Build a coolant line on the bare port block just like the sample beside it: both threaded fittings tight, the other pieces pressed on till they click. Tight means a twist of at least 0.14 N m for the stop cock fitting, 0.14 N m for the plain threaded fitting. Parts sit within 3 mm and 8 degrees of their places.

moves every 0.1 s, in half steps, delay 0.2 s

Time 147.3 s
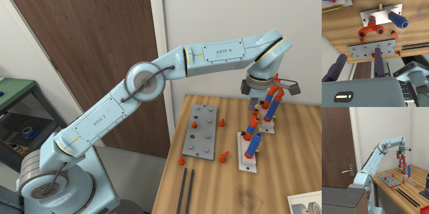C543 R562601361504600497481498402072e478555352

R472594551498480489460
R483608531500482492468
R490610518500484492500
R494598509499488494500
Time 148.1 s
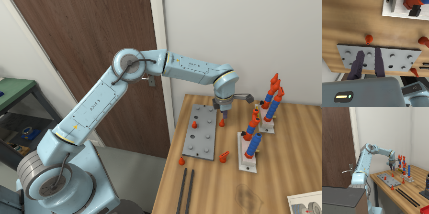C543 R553637376516599498502498400026e468561371

hold
R504510507502500499500
R507522514
R506532512
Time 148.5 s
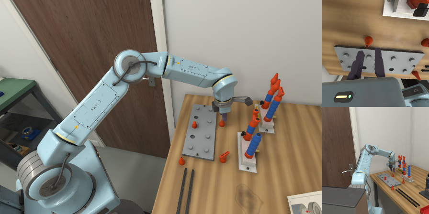C543 R553638377516599499502498400026e468562371

R501534504
R500530502
R499522504500498500492
R498516508
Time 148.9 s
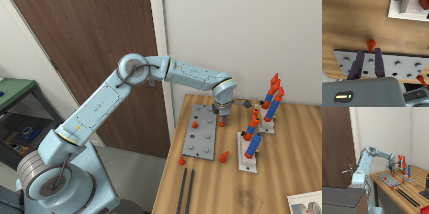C543 R554644379517599499502499400026e469566372

R500510508
hold
hold
R500500500500502500481
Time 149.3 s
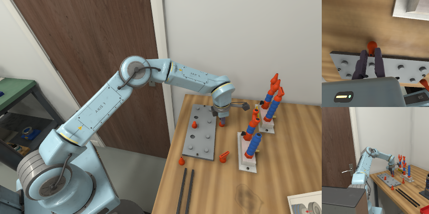C543 R553648380517599499503499400018e470568373

hold
hold
hold
hold
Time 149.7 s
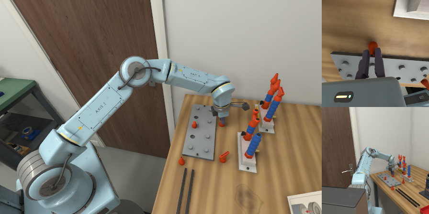C543 R554648380517599499502499400013e470568373

hold
R500468500
R500436498500498500500
R504408491
